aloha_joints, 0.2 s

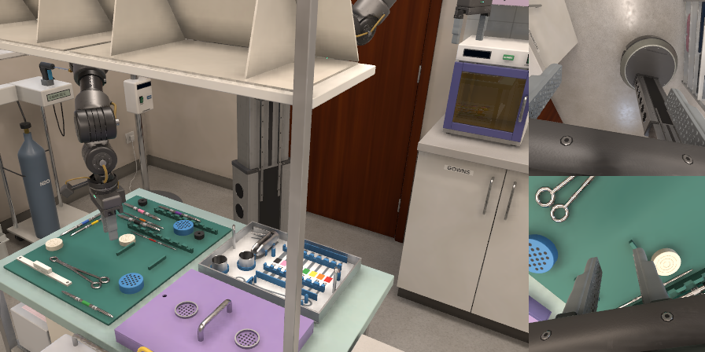R joints 77 98 -109 91 -58 1 -8, 234 -697 100, 0 0 -100, -100 -2 0, 35. L joints -11 140 26 114 -72 47 139, 399 411 511, 0 0 -100, 0 -100 0, 110. Torso joints 928. Base. Camera 1314 -957 760, -75 50 -43, 55 83 1
[-0.199, 2.443, 0.456, 1.990, -1.253, 0.813, 2.429, 1.00, 1.336, 1.716, -1.902, 1.597, -1.006, 0.019, -0.135, 0.31, 0.928, 0.000, 0.000, 0.000]

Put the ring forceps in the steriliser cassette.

[-0.201, 2.442, 0.457, 1.992, -1.252, 0.811, 2.432, 1.00, 1.341, 1.721, -1.932, 1.470, -0.986, 0.090, 0.076, 0.31, 0.928, 0.000, 0.000, 0.000]
